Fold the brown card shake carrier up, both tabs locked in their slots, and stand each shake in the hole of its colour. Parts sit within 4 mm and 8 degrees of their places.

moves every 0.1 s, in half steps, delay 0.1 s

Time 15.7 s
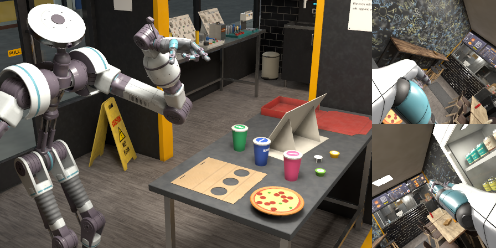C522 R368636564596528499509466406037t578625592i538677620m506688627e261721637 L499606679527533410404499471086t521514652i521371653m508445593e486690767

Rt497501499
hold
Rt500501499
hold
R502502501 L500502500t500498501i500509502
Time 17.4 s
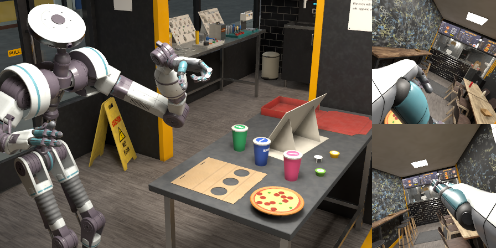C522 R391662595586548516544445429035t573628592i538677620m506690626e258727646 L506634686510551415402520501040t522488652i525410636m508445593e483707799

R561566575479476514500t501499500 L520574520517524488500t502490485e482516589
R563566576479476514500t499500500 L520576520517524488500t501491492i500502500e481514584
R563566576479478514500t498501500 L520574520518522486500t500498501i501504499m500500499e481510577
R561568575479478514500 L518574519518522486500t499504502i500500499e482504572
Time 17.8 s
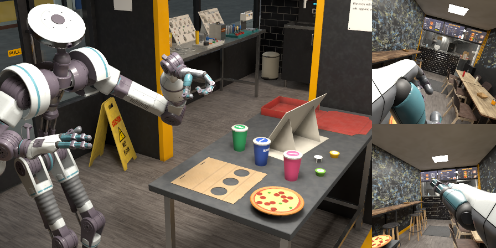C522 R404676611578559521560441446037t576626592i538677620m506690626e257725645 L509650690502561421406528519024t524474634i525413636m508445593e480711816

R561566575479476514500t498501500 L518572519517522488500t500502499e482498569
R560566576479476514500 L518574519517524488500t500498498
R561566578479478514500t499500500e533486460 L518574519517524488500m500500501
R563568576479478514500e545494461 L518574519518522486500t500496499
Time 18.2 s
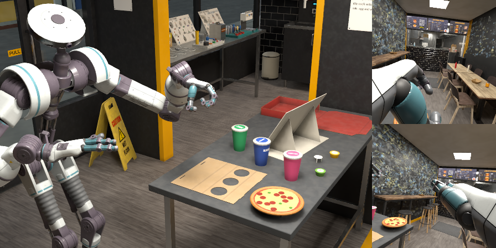C522 R416690627568569523572440466035t573628592i538677620m506690626e260722639 L512665694497571430414533537025t524475634i525414635m508445592e476711830

R563566576479478514500e555498461 L518574519518522486500t501496498i501504499m500500499
R561564575479476514500e564504463 L518572516518522486500t501500500i500500501m501500500
R561568575479476514500 L517576518517522488500t500499500i500501500m501500500
R561568575479478514500 L517574518517522488500i500498501m500500501
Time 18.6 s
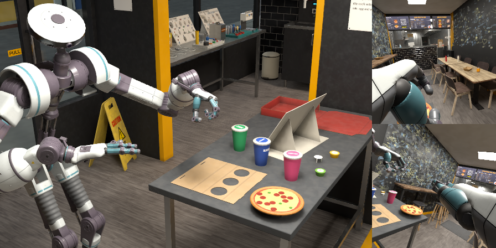C522 R428704643557579522582444487035t572628592i538677620m506690626e271721631 L516681698494580440424535555019t524470632i526416634m508445592e474709840

R563566576479478514500 L518574519517522488500i500499500
R563566576479478514500 L517574518518522486500
R563566576479478514500 L517576518518522486500
R564566577477478513500 L517574518518522486500
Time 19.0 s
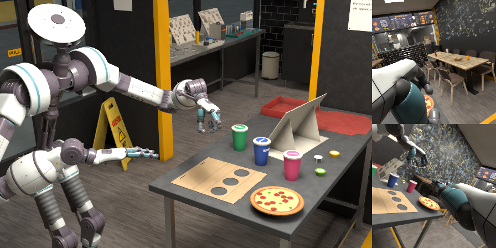C522 R440718658546587517588453509035t572628592i538677620m506690626e289727627 L519696702494588452437534570020t524470633i526414635m508445593e473706846

R563566579477476513500 L517574518517522488500
R563566579479476514500e607536519 L515574517517524488500
R563566579480478513500e606534523 L514574518518522486500
R563566579480478513500e606528526 L514574518518522486500
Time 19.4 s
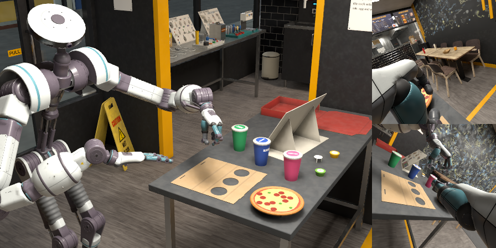C522 R452732674535593509588464530035t572628592i538677620m506690626e310734629 L523712706496593464453530583020t524470633i525414635m508445593e472705848

R561568578479478514500 L514574518518522486500
R560564576479478514500 L513568515517520488500
R556560571481480511500 L512560514516518489500
R546550561484484508500 L510548510512514491500
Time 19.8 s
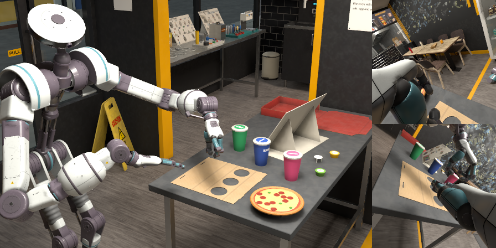C522 R465746690524597500585479548035t572628592i538677620m506690626e332738635 L526727710501597477469523592020t524470633i525414635m508445593e473705848

R533536543490488507500 L507530508508510493500
R518520526494492505500 L502518504505506496500
R507508510 L500506503
hold
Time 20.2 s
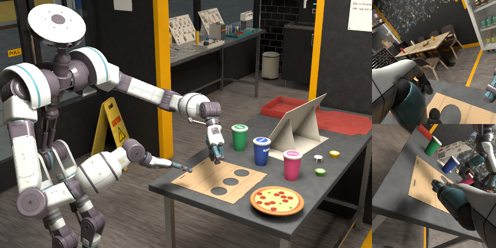C522 R472754699519598493581488557035t572628592i538677620m506690626e344739639 L527734712504598483477518596020t524470633i525414635m508445593e473705847

R500500500501500498500 L500500500
hold
hold
R500502497 L501504496500504500500
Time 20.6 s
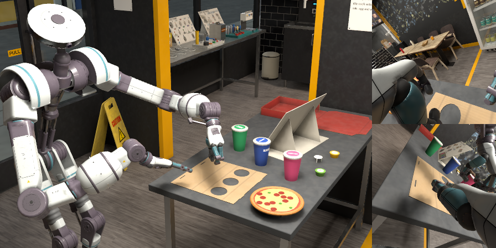C522 R472754700520598493581488558035t572628592i538677620m506690626e345740639 L527735712504598483477517596020t524470633i525414635m508445593e473705847

R498504499 L500510490503512500500
R500506500 L498520483503522500500
R500510500 L497528475506532499500
R499514502 L496534472506538499500
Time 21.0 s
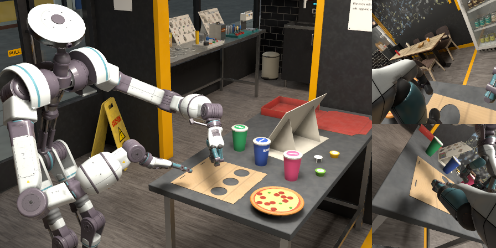C522 R472755700520598493581488558035t572628592i538677620m506690626e344740639 L527737710503599484485516598020t524470633i525414635m508445593e474706844

R499518502 L498534470506540499500
R499518504 L498534470507540500500
R499522504 L498534470508540499500
R496522505 L498532470507540498500
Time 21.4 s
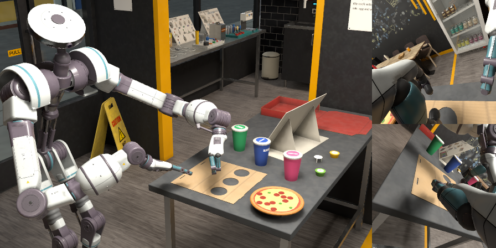C522 R472758700520598493581488557035t572628592i538677620m506690626e343741640 L526744705500599488512512598020t524470633i525414635m508445593e477708833

R498524503 L496534472507540498500
R498522503 L495532471507538500500
R498522503 L496534469507538500500
R498520503 L498534473506536499500
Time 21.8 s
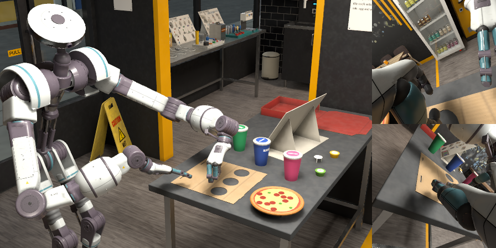C522 R471762701520598493581488558035t572628592i538677620m506690626e341742642 L526751699498600492540508591020t524470633i525414635m508445593e480709818

R498520503 L497536478507532498500
R498518503 L498540486506522499500
R498514503 L499544492
R500510503 L501540498
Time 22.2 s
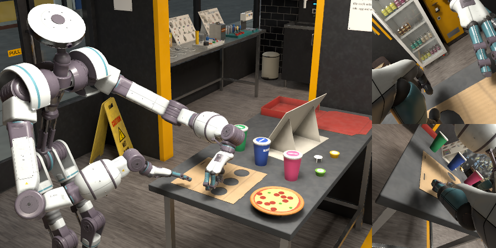C522 R471767701520598493581488557035t572628592i538677620m506690626e340743643 L525758694498600497559504581020t524470633i525414635m508445593e482709806

L500530500e497504500
R500502500 L500516500
hold
L498502499
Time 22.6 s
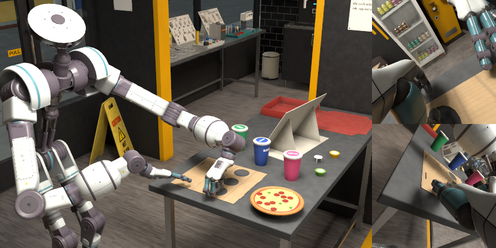C522 R471768702520598493581488557035t572628592i538677620m506690626e340744643 L525765694497600497560504580020t524470633i525414635m508445593e481711804

hold
hold
hold
L502504501
L500510500
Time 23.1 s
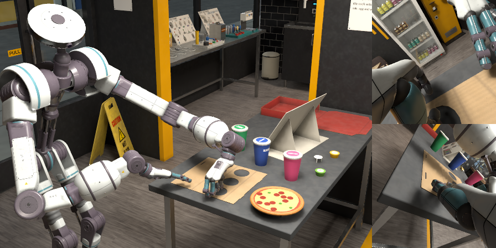C522 R471768702520598493581488557035t572628592i538677620m506690626e339744643 L525765694498600497559504580020t524470633i525414635m508445593e481711804

L500512500
L500512500
L500512500
L500512500
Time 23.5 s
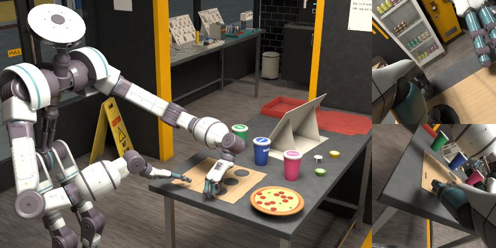C522 R471768702520598493581488557035t572628592i538677620m506690626e339744643 L525767694497600497559504580020t524470633i525414635m508445593e481711804

L500500500
Lt500500501
hold
hold
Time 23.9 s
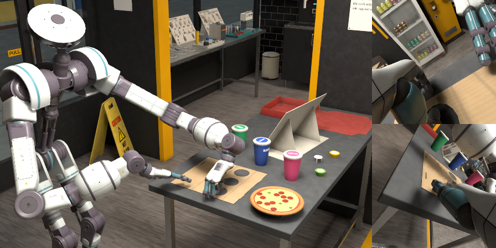C522 R471768702520598493581488557035t572628592i538677620m506690626e339744643 L525767694498600497559504580020t524470633i525414635m508445593e480712804

hold
hold
R500508500 Lt500499500i500501500
R500516500 L500502500t500496500i500504500
R498524499 Lt500495500i500505500
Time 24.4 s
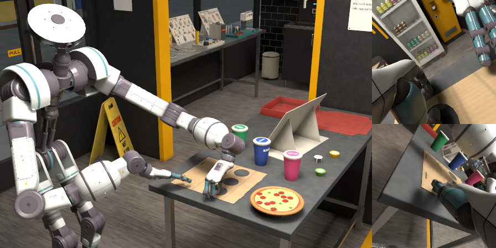C522 R471769702520598493581488557035t572628592i538677620m506690626e339744643 L525767694498600497559504580019t524469633i525414635m508445593e480712804

R500524497 Li500505500
R500524497 Li501505500
R498522496 Li501505500
R497522498 Lt500499500i501505500
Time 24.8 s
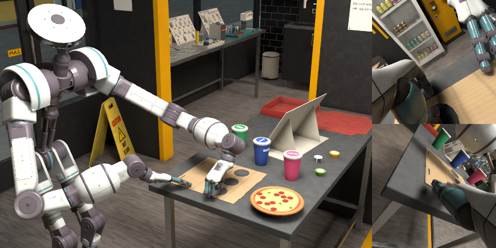C522 R471774701520598493581488557035t572628592i538677620m506690626e338745644 L525767694498600497559504580012t524465633i526420635m508445593e480712804

R495524496m500501498 Lt500498500i500505500
R495526496 Lt500497500i500499500
R498526496m501499501 Lt500496500
R500520497m501496505
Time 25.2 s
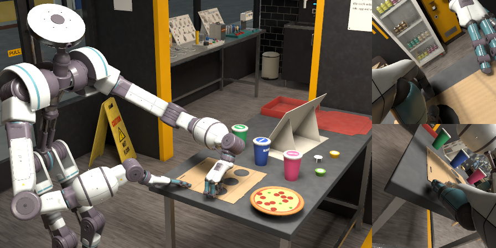C522 R470776701522597495581485557039t572628592i537681614m506694621e335745644 L525767694498600497559504580008t524463633i526423635m508445593e480712804

Ri501495506 Lt500496500
Ri501494507m501494507 L501502498
Ri502493508m501493508 Lt500497500
Rm501493508 Lt500497500
Ri502493508 Lt500500499i500502499m500500499
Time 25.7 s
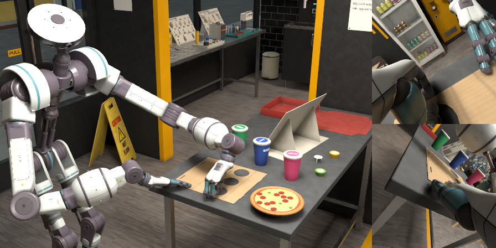C522 R471777701523597496580483557039t572628592i537681614m506693621e334746644 L525767694498600497559504580005t524458633i527421635m508445593e480712804

Rm501493508 Lt501494497i501508497m500500496
R497516498i502493508m502493508 Lt501489494i502513494
R496520495i502491511m502492509 Lt501487494i502513494m500500496
Lt501486493i502514493m500500496
R495520496493500510500i502492510m501492510 Lt502486493m500500496
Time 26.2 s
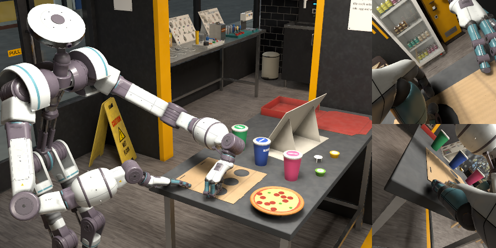C522 R471777701524597496580483557038t572628592i538681615m506693622e334746644 L525767694498600497559504580004t524458633i526423635m508445589e480712804

Ri501489512m501491510 Lm500500496
Ri501489513m501490511 Lm500500496
Ri501488514m501489512
R496520495i501487514m501489512 Lm500500496
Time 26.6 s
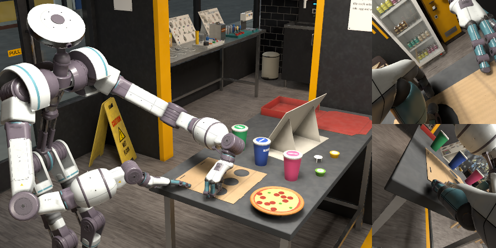C522 R471777701525597496580482557038t572628592i538680616m506692623e333746644 L525767694498600497559504580004t524458633i526422635m509445584e480712804

R496522495m501489512 L501498498500500497500
R495524494i502487514m501489512 L500494500496502495500m500499497
Rm501489512 L499488502493502492500
R495524494i502488513 L497484500493500490500
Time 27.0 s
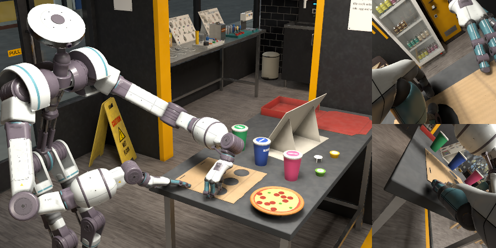C522 R471777701525597497580481557037t572628592i537679617m506691624e333746644 L525767694500600496560503580004t524458633i526423635m509445580e480712805

Ri501486514 L496478502490500487500
Rm501488512 L495472504486500482500
Rm501488512 L492466507483500479500
Ri501486513 L488462509481500475500
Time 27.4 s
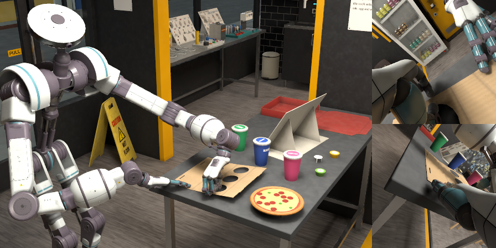C522 R471777701526597497580480557036t572628592i538679618m506690625e332746644 L524763694509599489560503580005t524458633i526423635m509444579e479713812

Ri501486513 L486460512478500473500
L483458515476500469500
L479458517476502469500
Ri501486513 L475460519476502469500
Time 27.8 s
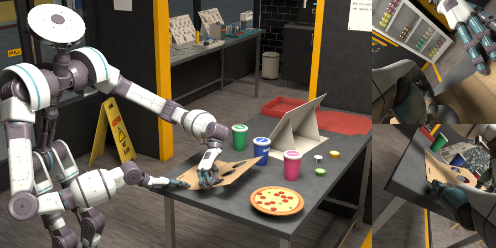C522 R471777701526596497580480557035t572628592i538677619m507689626e332746644 L522755696528593476560503580004t525458633i526423635m509444579e476714826

Ri501486514m500490510 L474464520475502470500
L473468522476500472500
L474474520481500475500
Rm500491510 L481482515486500482500
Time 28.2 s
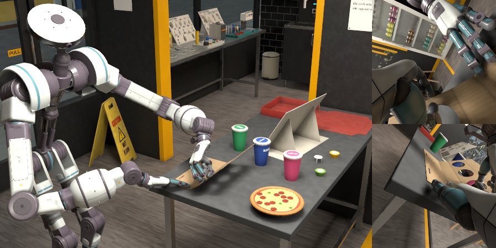C522 R471777701526596497580480557035t572628592i538677619m507689627e332746644 L518747699546580461561503579004t525458633i526422635m509444579e470714842

L502500501500502500500
Rm500491509 L520516487512502517500
Ri501487513m500492508 L530530480519500527500
L530534478521500531500
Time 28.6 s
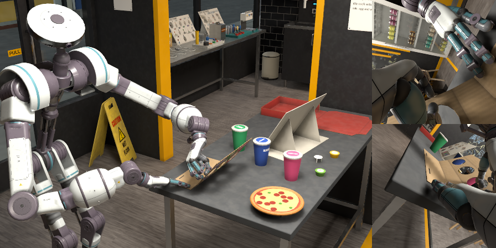C522 R470777701526596497580480557035t572628592i538677619m506689627e332746644 L517746700548578460562502578004t525458633i526422635m509444579e469714843

L527536481523500533500
L523536483524500531500
L519532485520500526500t501486493i503515492m500500499
L516524489515500519500
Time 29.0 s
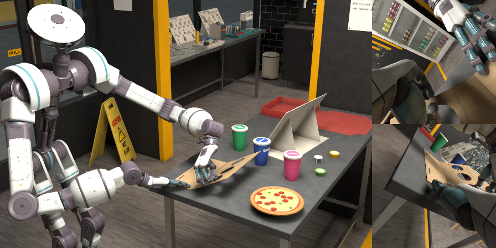C522 R470777701526596497580480557035t572628592i538677619m506689626e332746644 L522754696529592473561504579004t525458633i526422635m509444579e475714828

Rm500492508 L509514495
L505504496
Ri500486514
hold
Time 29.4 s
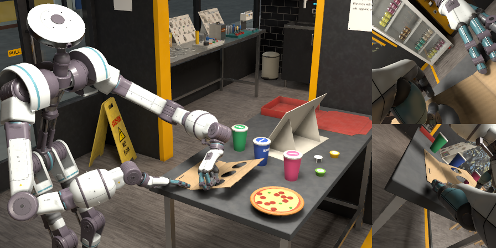C522 R470777701526596497580480557035t572628592i538677619m506689626e332746644 L523757695521596479561504579004t525458633i526423635m509444578e477714822

Rm500493508
Lt500493497i501508497
Ri501486513m500493507 L503498500t499500500i500501500
L502490501502500501500t500501500i500499500
L499476502e508484506
L495462504503500502500t500502500i500498500e511480509
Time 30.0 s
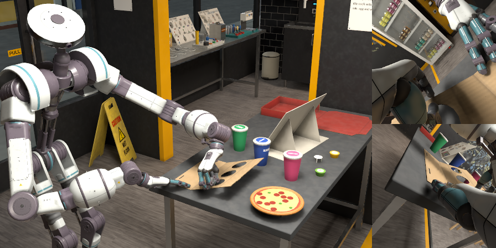C522 R470777701526596497580480557035t572628592i537677619m506689626e332746644 L523756695521596480561503579005t525458633i526422636m509444578e477713822

Rm500494507 L492454507502500504500t500506500i500495500m500501506e511480509
L494462505502500504500t500509500i499492500m500500507e509486505
L499478502t499512500i498490499m500499509
Lt499512500i498490500m500500508
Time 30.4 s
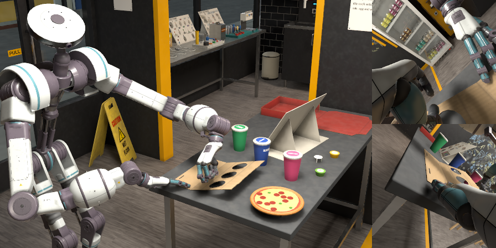C522 R470777701526596497580480557035t572628592i537677619m506689626e332746644 L521747697520596481561503579012t525463633i526418635m509445583e479709823

R498528493m501494506
Ri501486514 Lt500505500m500501505
hold
hold
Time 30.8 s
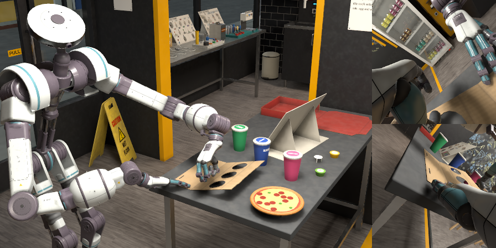C522 R470777701526596497580480557035t572628592i537678619m506689626e332746644 L521747697519596481561503579028t524475633i524408635m509445591e479709823

L504504498
Ri501485515 L504506498
hold
hold
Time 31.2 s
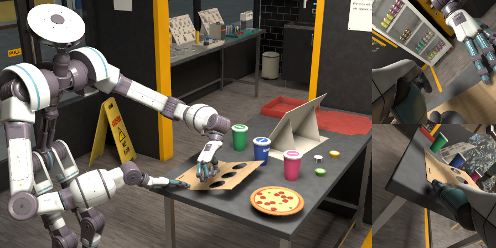C522 R470777701526596497580480557036t572628592i538678619m506690626e332746644 L521747697519596481561503579029t524476633i524408635m509445593e479709823

hold
Ri501484515
Lt500502504i500496506m500500505
Lt500512515i500484516m499494527
Rm500494507 Lt502526520i502471518m497466553
Lt500533515i504472512m497435554
Lt499526504i506480502m496438533
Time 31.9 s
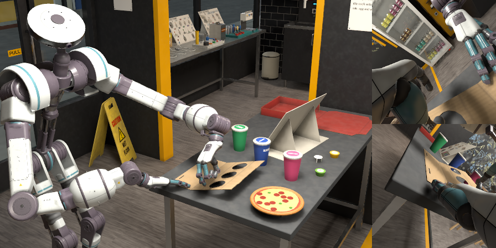C522 R470777701526596498580480557035t572628592i538677619m506689626e332746644 L521747697519596481561503579052t525487647i524390651m507440621e479709823

Lt496513499m501461509
Ri501484515m500494506 Lt497505498m501479500
hold
Lt499501500
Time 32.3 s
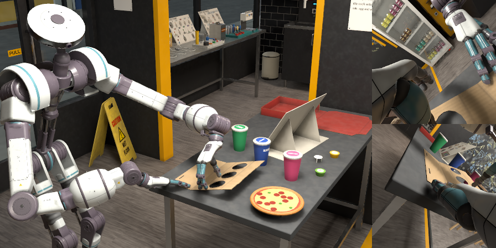C522 R470777701526596498580480557035t572628592i538677619m506689626e332746644 L521747697519596481561503579119t522513652i530371653m505377654e479709823

Lt500501500
hold
hold
hold
Rm500495506
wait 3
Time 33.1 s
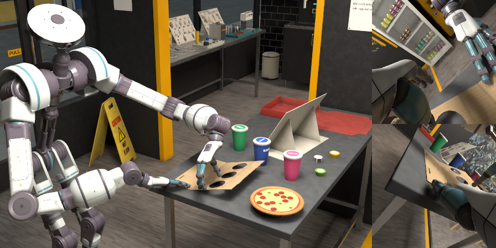C522 R470777701526596498580480557035t572628592i538677619m506689626e332746644 L521747697519596481561503579119t521514652i530371653m506370654e479709823

Rm500495505
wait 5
L504502495502494501500t500493501i500506501m500503500
L505500491505488504500t500489501i500510501m500506500
L507496485511480506500t500487501i500512501m500509500
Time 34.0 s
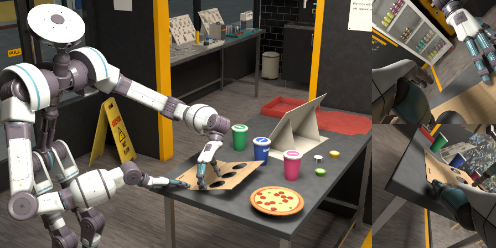C522 R470777701526596498580480557035t572628592i538677619m506689626e332746644 L521747696519597482559503581117t522510652i530374654m506371654e479709823

L507496480512472507500t500488500i500511500m500510500
L509494479514466508500t500489500i500510500m500511500
Ri501483516 L509496479515464509500t500489500i500511500m500511500
L509494479517466508500t500489500i500511500m500511500
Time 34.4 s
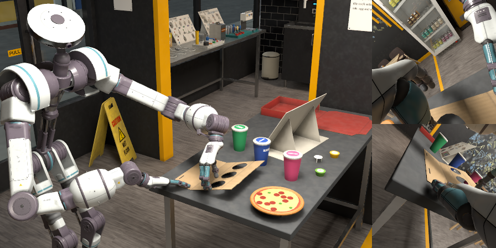C522 R470777701526596498580480557035t572628592i538677619m506689626e332746644 L522746693516599495541498591089t522495653i530389654m506384654e481708819

L509494479517466508500t500488500i500511500m500511500
L509494479517464508500t500488500i500511500m500511500
L510494477514464508500t500497500i500505500m500512500
L510496477514464508500t500498500i500505500m500510500
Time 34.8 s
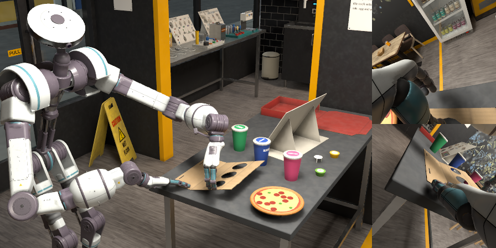C522 R470777701526596498580480557035t572628592i538677619m506689626e332746644 L523744690509599510518489598061t522481653i530402655m506397654e483706812

Rm500496505 L510494477517466508500t500499500m500505500
L510494480517466508500m500503500
L510496480517466508500t500499500m500501500
L510496480515464507500t500493500i500506500m500503500
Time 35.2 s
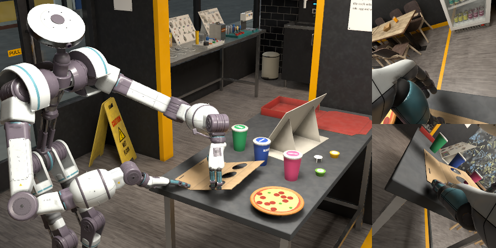C522 R470777701526596498580480557035t572628592i538678619m506690626e332746644 L525743687499598522494478597055t522480653i530405655m506405654e485704804

Rm500496504 L511496479515464507500t500498500i500501500m500501500
L511496479515466509500t500495500i500503500m500502500e509480456
L510496480515466509500t499502500i500497500m500499500
L512494481517466508500
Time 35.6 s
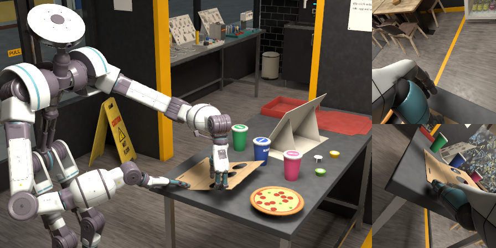C522 R470777701526596498580480557035t572628592i538678619m506690626e332746644 L526742683486594530473467590049t522476653i530408655m506407654e486701795

L510498480517464508500
L512496481517464508500t500501500
L510498480517466508500
L512496481515466507500
